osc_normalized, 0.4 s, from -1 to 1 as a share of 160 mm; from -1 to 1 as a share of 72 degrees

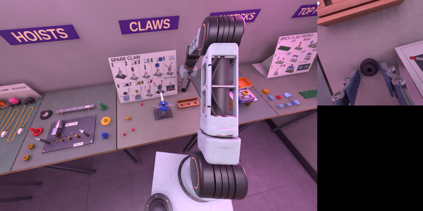R 614 18 878, 0 0 -100, -31 95 0, 46. Camera -9 143 1520, 56 6 -83, 11 -99 0

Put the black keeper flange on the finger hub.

[0.000, 0.000, 0.000, 0.000, 0.000, 0.000, 0.81]
